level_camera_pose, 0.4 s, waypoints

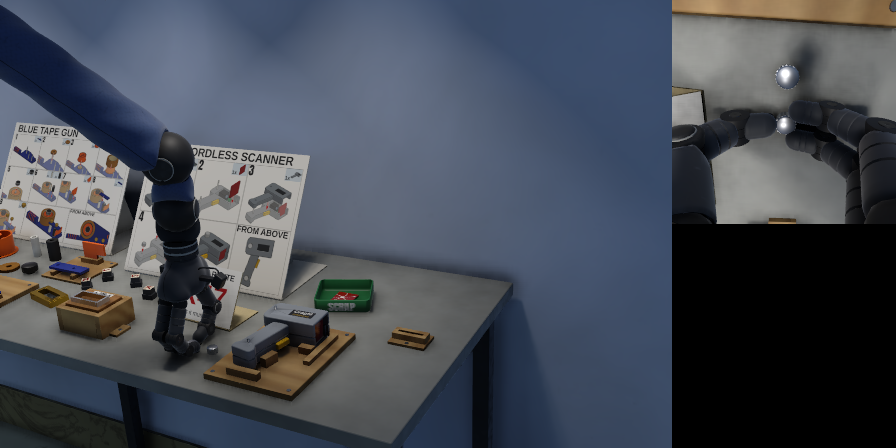R -298 696 1292, 0 100 0, -48 0 -88, 9, tips 0 -19 159, 15 13 160, -15 13 160. Camera 1520, -2 34 94, 100 5 0
R425674573500600500452500412009t500500500i500500500m500500500

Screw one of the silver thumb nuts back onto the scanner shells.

R426659573499600500454500411000t500506497i500496497m500495497
